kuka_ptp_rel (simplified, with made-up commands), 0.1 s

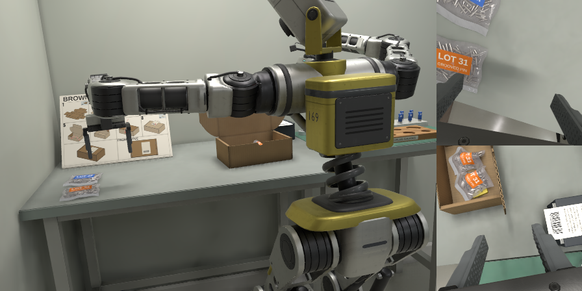R joints 106 39 -92 68 120 -84 -61, 553 -171 234, 7 46 -88, 100 2 9, 56. L joints 114 85 -110 82 92 -94 2, 381 548 113, 0 -1 -100, 8 -100 1, 110. Torso joints 336. Base. Camera -831 494 386, 95 -23 -23, -25 -97 -7

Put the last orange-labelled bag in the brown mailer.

R: PTP_REL {A1 -0.27, A2 0.16, A3 -0.08, A4 0.33, A5 -0.11, A6 0.36, A7 -0.01}
L: PTP_REL {A1 1.44, A2 -0.57, A3 -3.12, A4 -6.09, A5 0.68, A6 1.37, A7 -6.15}
SET_torso({t1 3.0})
